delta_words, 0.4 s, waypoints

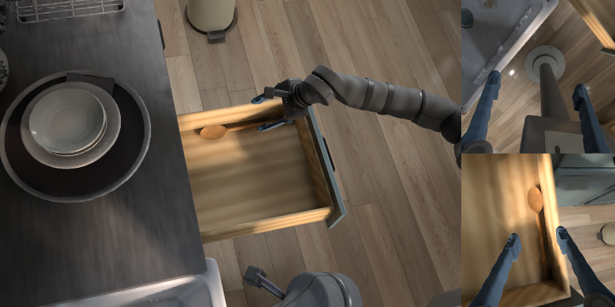R 174 1172 641, -47 87 14, -23 -28 93, 62. L 165 881 69, 0 100 0, 69 0 72, 124. Camera 2071, 7 91 40, 100 -7 0

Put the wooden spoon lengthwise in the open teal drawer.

R right 3 up 47 near 13 tipaway 0 open 62 L right 0
